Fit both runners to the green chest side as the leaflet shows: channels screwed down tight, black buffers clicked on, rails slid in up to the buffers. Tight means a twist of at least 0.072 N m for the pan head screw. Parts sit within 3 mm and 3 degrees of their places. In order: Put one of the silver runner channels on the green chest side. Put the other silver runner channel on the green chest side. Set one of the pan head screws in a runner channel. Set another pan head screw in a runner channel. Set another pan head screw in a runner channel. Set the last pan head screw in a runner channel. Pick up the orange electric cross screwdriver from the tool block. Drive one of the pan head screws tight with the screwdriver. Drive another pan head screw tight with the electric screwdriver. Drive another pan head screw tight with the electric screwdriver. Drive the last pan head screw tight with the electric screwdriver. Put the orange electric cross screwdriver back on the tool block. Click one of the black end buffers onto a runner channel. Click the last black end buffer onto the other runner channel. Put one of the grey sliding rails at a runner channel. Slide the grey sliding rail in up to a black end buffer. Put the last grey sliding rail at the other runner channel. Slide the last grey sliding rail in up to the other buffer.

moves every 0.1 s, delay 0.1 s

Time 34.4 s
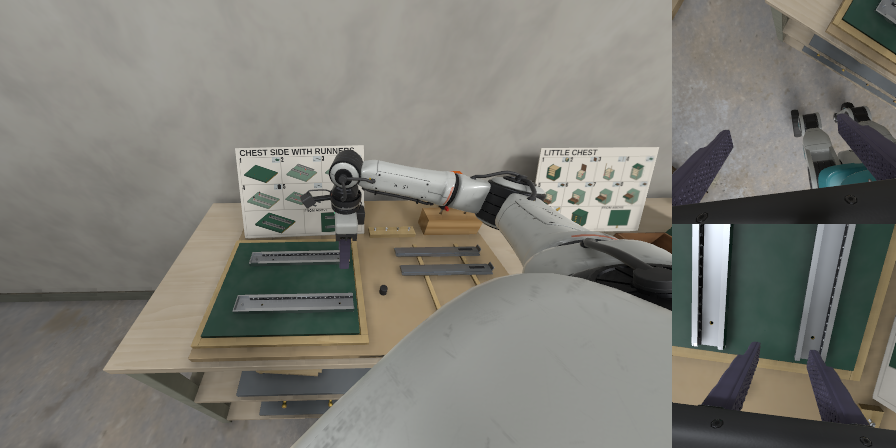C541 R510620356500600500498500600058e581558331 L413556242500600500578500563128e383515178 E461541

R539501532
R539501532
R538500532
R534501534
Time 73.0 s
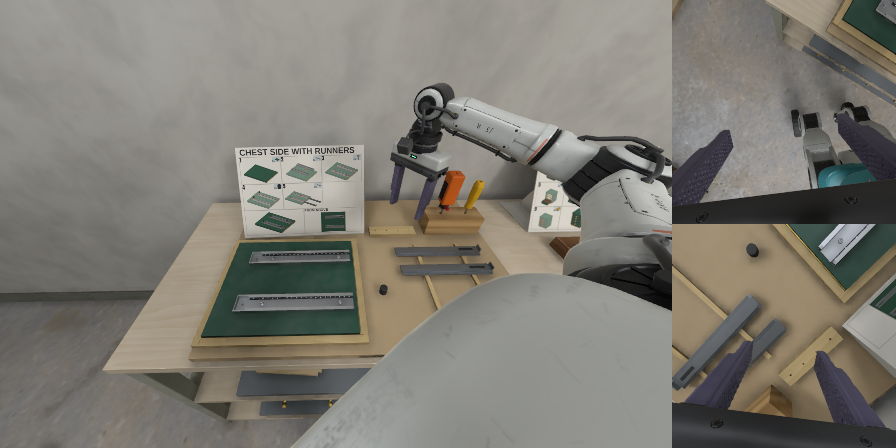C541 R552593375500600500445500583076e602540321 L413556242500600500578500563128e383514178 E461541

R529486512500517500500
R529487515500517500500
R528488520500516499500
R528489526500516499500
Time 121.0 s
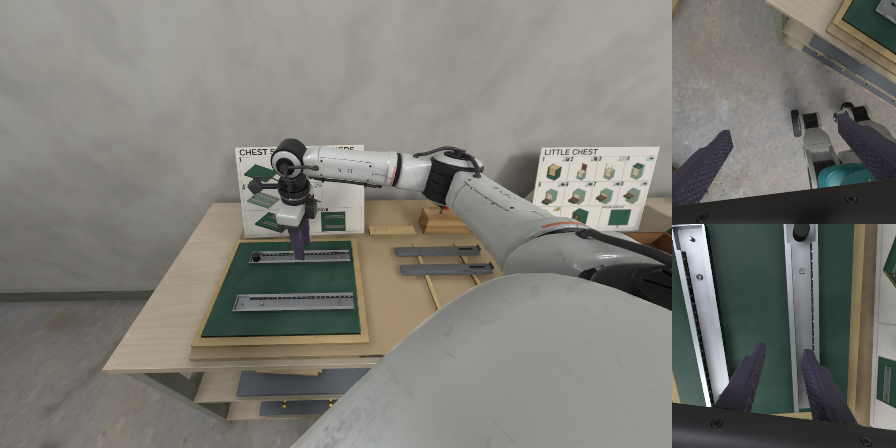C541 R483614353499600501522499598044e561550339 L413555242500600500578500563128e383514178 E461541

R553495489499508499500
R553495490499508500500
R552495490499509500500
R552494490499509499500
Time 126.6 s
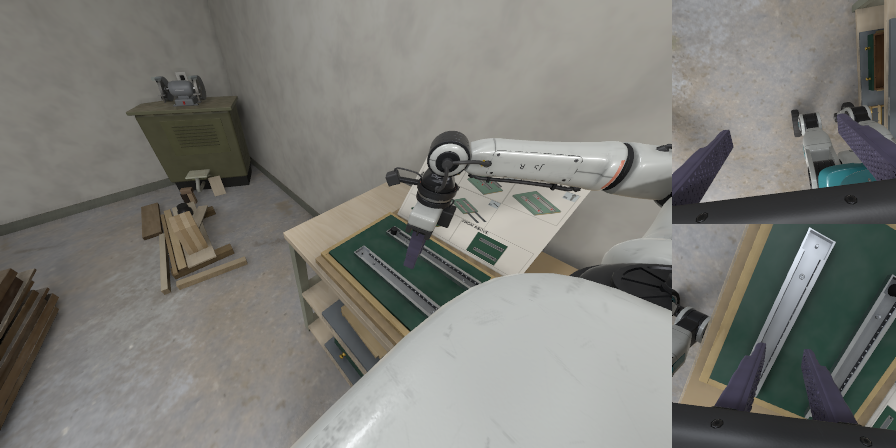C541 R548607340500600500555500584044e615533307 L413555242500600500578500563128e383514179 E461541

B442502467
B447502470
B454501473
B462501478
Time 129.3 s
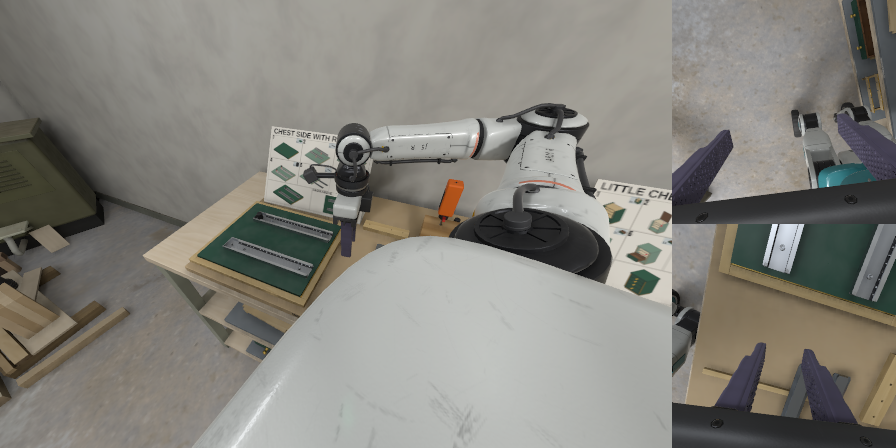C541 R508607349500600500524500597044e583533340 L414555213500600500553500585128e406514143 E442541

R509499510500504501500
R516499518501506501500
R524498525502509501500
R530498532502513502500
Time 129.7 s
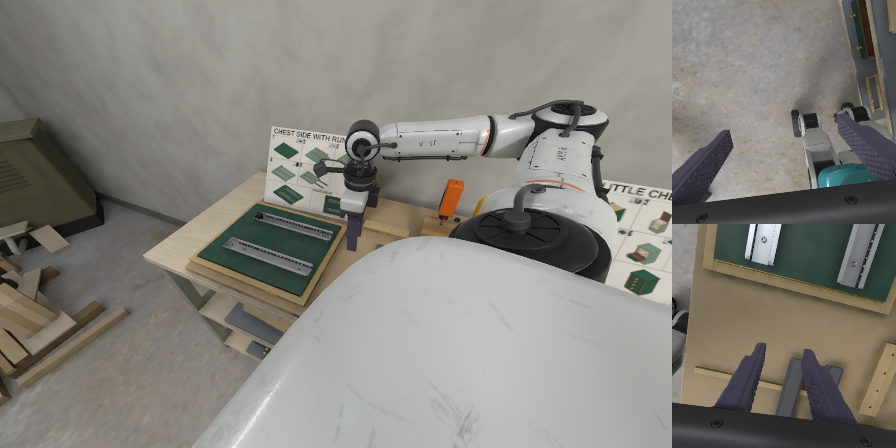C541 R515606357499600501534499594044e588530335 L414555213500600500553500585128e406514143 E442541

R534498537502514502500
R536498538502514502500
R536497538502515502500e511497487
R535497539502515502500e508500491
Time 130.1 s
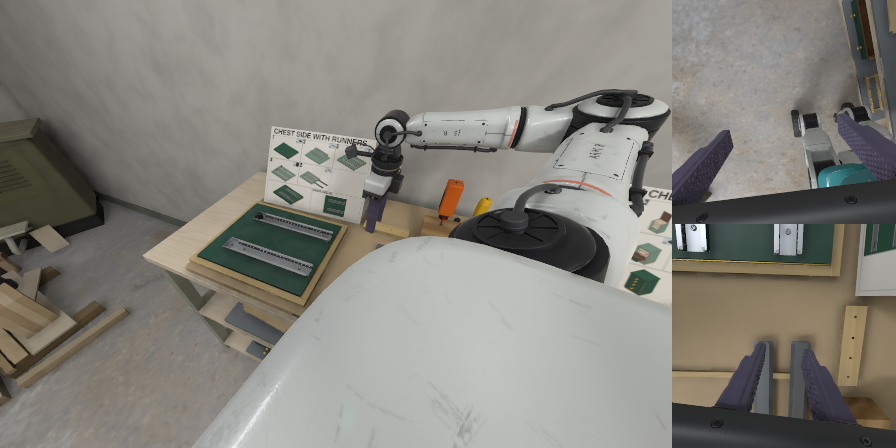C541 R533605376496600505556499583044e595527328 L414555213500600500553500585128e406514143 E442541

R535498539502515501500e505499494
R536498539502515501500e503498496
R536497539502514501500e501501499
R536497539503514501500e499502502
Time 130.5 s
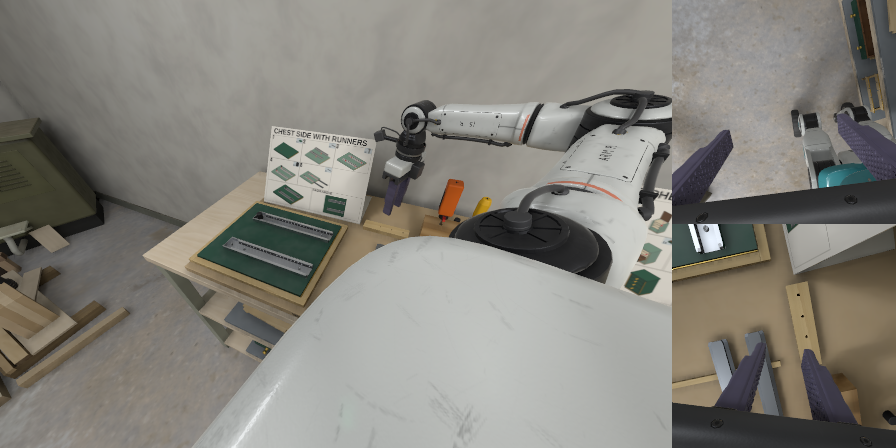C541 R547604391495600507572499570044e596527327 L414555213500600500553500585128e406514143 E442541

R535498538503515502500e497502504
R535498538503515502500e494503508
R536497539503515501500e492506510
R536497538502514501500
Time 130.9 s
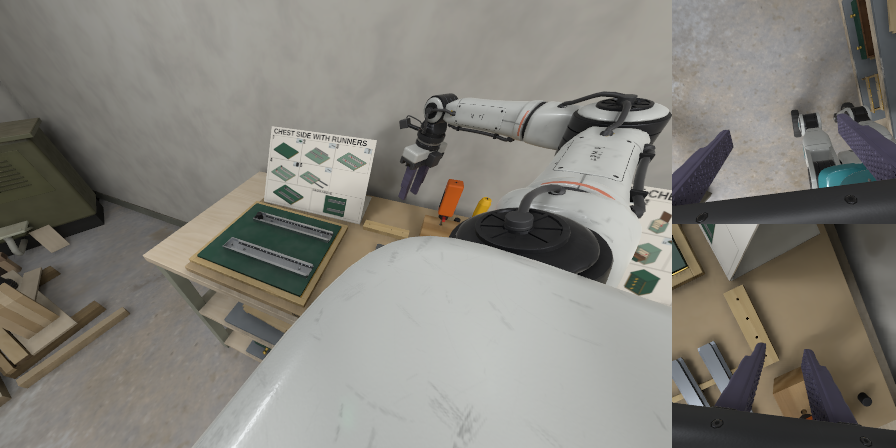C541 R563603409494599512586499551044e593529330 L414555213500600500553500585128e406514143 E442541

R537498536502514501500
R541500528502512501500
R545501516502509501500
R546502502502506500500
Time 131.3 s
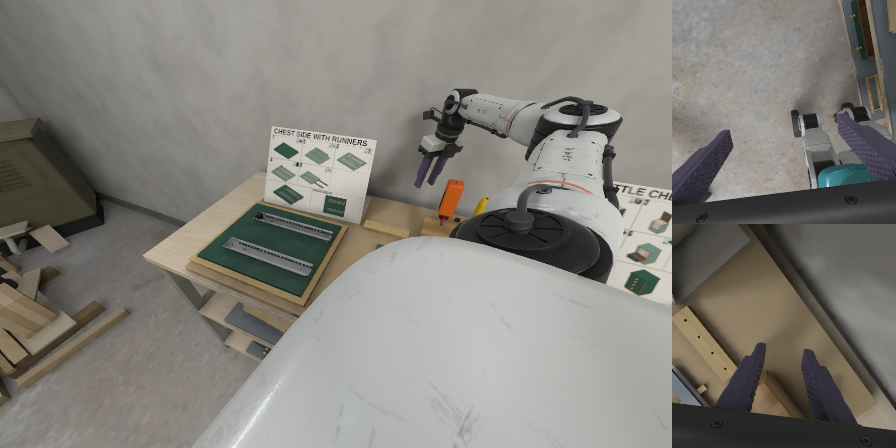C541 R582602420493599515594501535044e588532335 L414555213500600500553500585128e406514143 E442541

R545503491
R545504484501501499500e516499484
R544505482e515501486
R543510483e511503487
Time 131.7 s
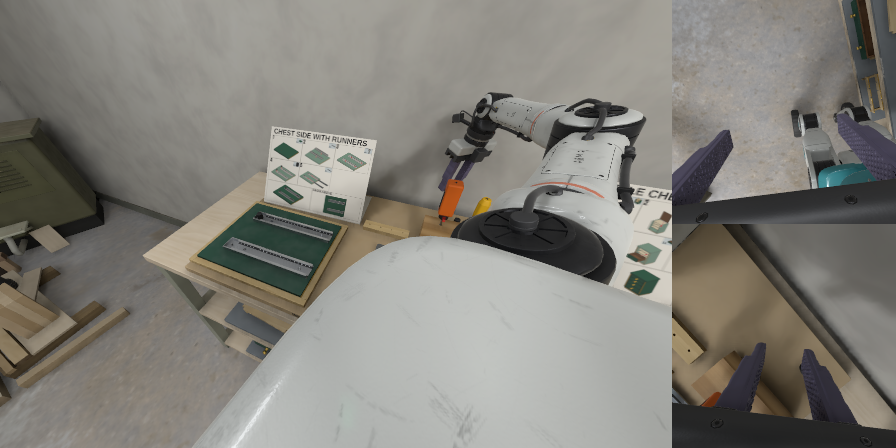C541 R604605414494599516595500532044e594531330 L414555213500600500553500585128e406514143 E442541

R539517484
R524531490
R510544496
R502545500
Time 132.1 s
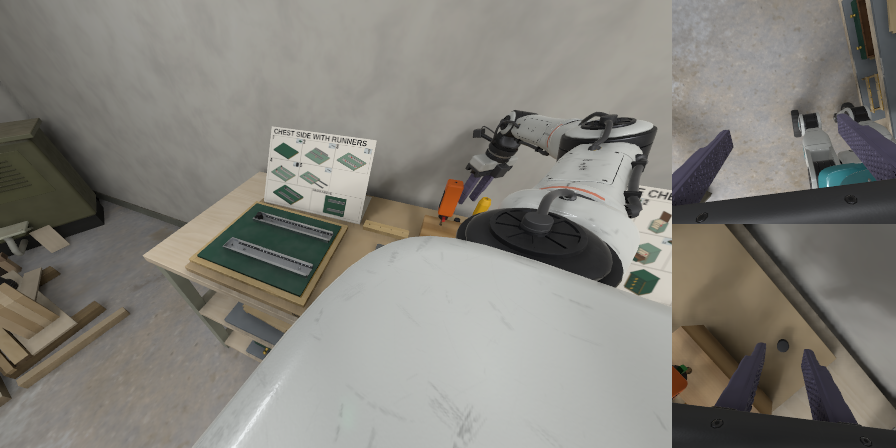C541 R613618410494598516595500532044e595536329 L414555213500600500553500585128e406514143 E442541

R501539500
R500527499
R500515500
R501507500
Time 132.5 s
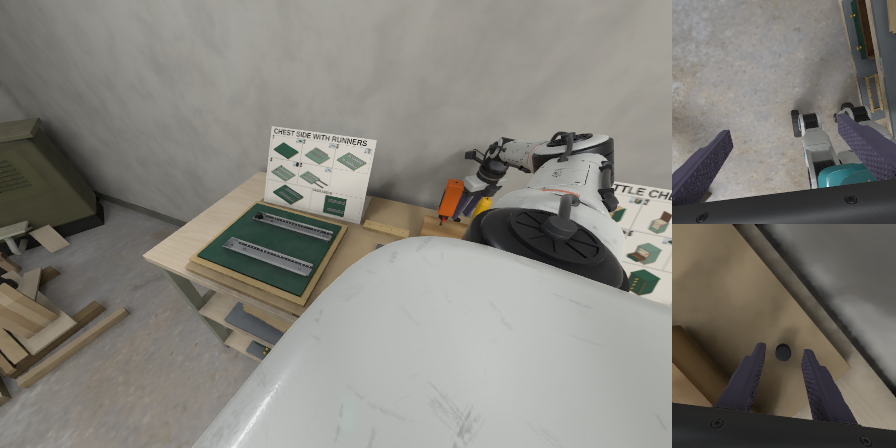C541 R613630410494598516595500532044e592541332 L414555213500600500553500585128e406514143 E442541

hold
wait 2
R500501500
R500503499
R500504499
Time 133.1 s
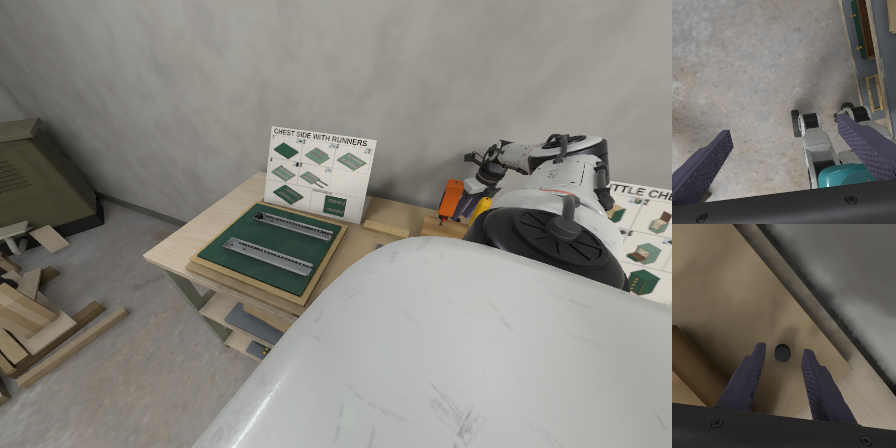C541 R614631410495599516595500532044e592542332 L414555213500600500553500585128e406514143 E442541

R500504500
R500504500
R500505500
R500505500
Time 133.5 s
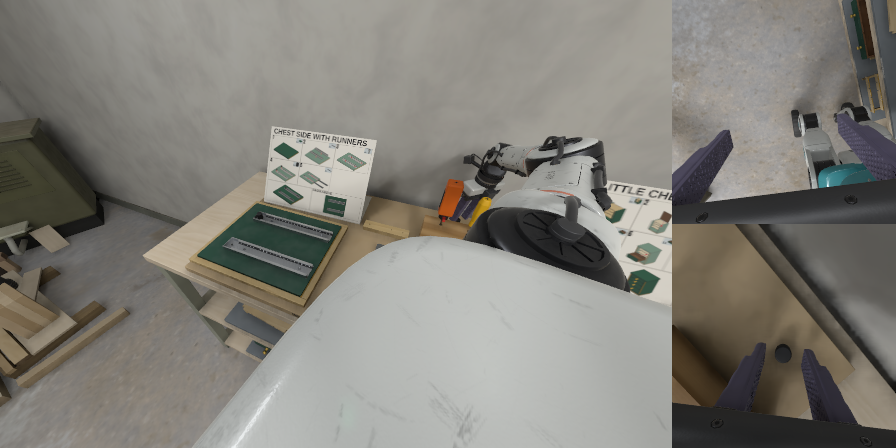C541 R614634409495599516595500532044e592543332 L414555213500600500553500585128e406514143 E442541

R500504501
R500503500
hold
hold
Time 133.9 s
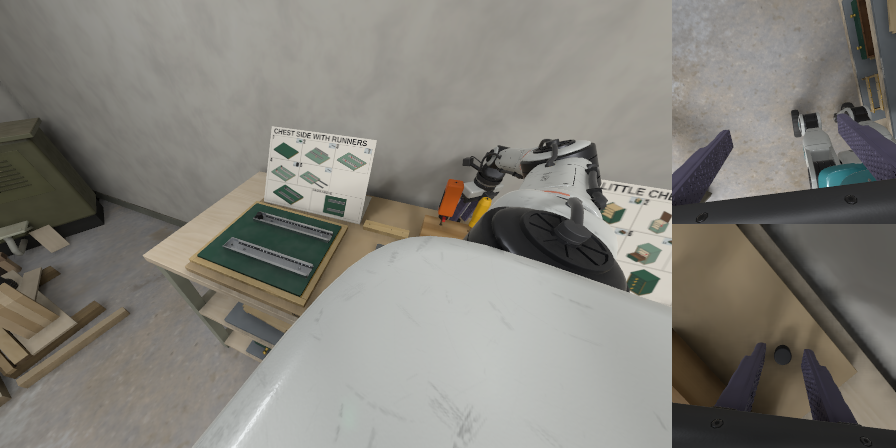C541 R613635410495599516595500532044e591544333 L414555213500600500553500585128e406514143 E442541

hold
R500500500500500500460
R500500500500500500460
R500500500500500500460
hold
R500500500500500500464
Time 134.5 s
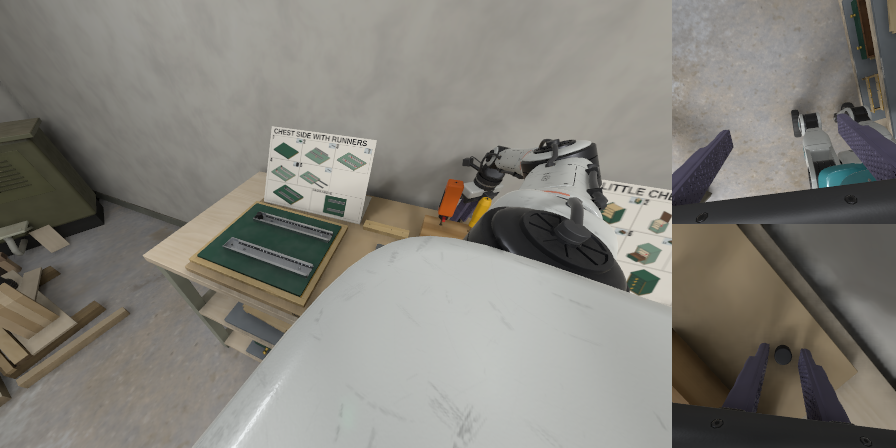C541 R614635410495599516595500532020e591544333 L414555213500600500553500585128e406514143 E442541

hold
hold
R500495500
R500487500
R500476499
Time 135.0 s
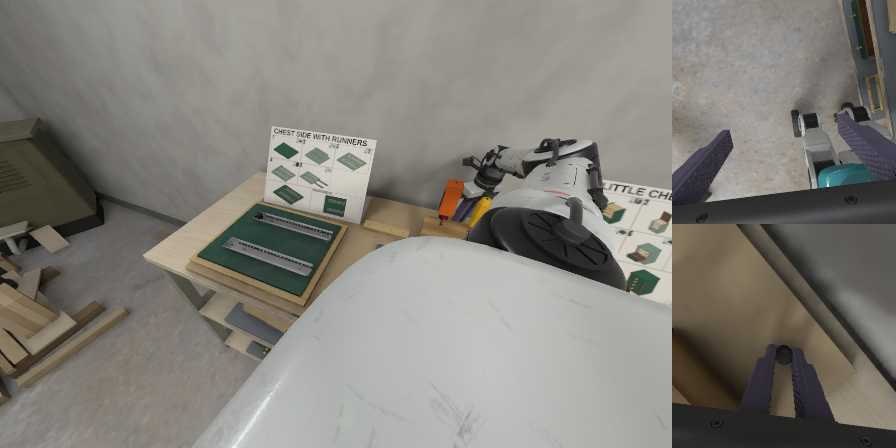C541 R613633410495599516595500532019e592542332 L414555213500600500553500585128e406514143 E442541

R500465500
R500457500e509485491
R498454501
R488458505
